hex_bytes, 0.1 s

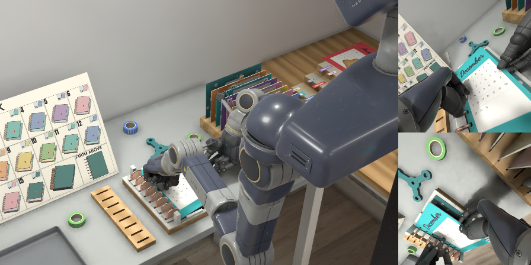R 41 1194 1348, -75 39 -53, 30 92 25, 2, tips 15 40 124, 24 58 125, 6 56 126, -10 43 56, -22 42 51. L -54 1203 1279, 0 100 0, 58 0 -81, 0, tips 21 -44 80, 18 -46 124, 6 -44 75, -10 -40 66, -22 -38 60. Base. Camera 2049, 2 62 78, 100 -3 0

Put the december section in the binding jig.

8077AE7917C77917DEFAD8008008007F47F88028008008008008008008008008007FC800814800800800FFF800800800800800800800800800800800800800800800800800800
